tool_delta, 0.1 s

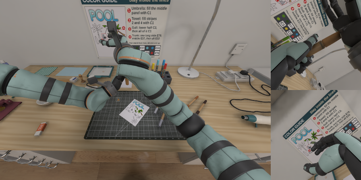R -107 98 373, -86 0 50, 50 -1 86, 32, tips 13 17 104, 20 61 105, 5 62 106. L 8 190 312, 94 -35 -2, -3 -4 -100, 0, tips 55 -80 66, 19 -39 47, 4 -38 44. Base. Head 0 23. Camera 431, 0 69 72, 100 0 0

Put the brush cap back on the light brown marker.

R497502499500503499499t500500500i500500500m500500500 L501501501500498500500t499500501i500497498m500495499 B500500500
